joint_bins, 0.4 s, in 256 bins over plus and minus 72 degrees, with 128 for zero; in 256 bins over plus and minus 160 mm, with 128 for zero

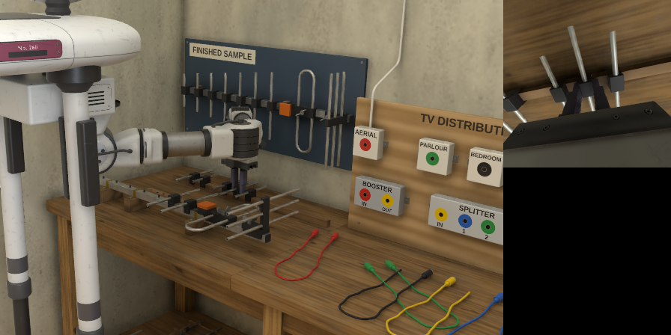R joints 31 90 -92 81 -91 88 -132, 824 101 37, 0 -1 -100, 5 -100 1, 21. Torso joints 651. Base. Camera -581 -1287 665, 70 66 -27, 69 -72 3

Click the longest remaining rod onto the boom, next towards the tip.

133 133 132 140 132 132 135 0 128 128 128 128
